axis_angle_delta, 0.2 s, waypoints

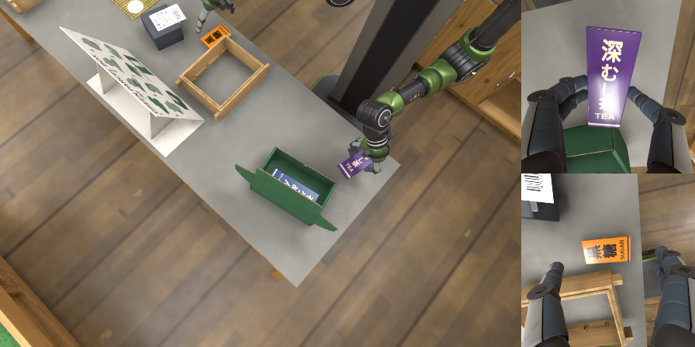R 327 -547 103, -3 -13 -99, -98 19 0, 126, tips 0 -75 146, 12 73 147, -12 73 146. L 431 171 65, 2 -2 -100, 34 94 -2, 52, tips 0 35 145, 12 -35 147, -12 -35 147. Base. Camera 968 90 1167, -25 -14 -96, -61 79 5

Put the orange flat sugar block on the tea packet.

right position: 0.3 0.3 -4.8; rotation: -0.66 -0.63 0.42 0.1; thumb: 0.0 0.1 -0.1; index: 0.0 0.0 0.0; middle: 0.0 0.0 0.0
left position: 4.7 -3.8 4.7; rotation: 0.03 -0.06 -1.00 26.6; gripper: 3.8; thumb: 0.0 -1.0 -0.1; index: 0.0 1.0 -0.1; middle: 0.0 0.9 -0.1
base: 0.0 0.0 0.0
